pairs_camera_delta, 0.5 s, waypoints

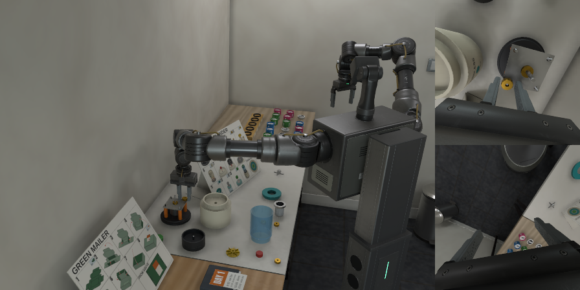R 632 -214 2175, 0 91 42, -89 19 -41, 110. L -146 232 1896, 0 91 42, -97 -11 23, 32. Base. Camera 1092, 0 -91 -42

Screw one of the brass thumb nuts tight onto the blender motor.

R: position x=+0 y=+0 z=+0 | L: position x=+0 y=+1 z=-1 rotation rx=+0.1 ry=-48.7 rz=-22.7 grip=-30 | base forward=+0 left=+0 turn_left=+0.0
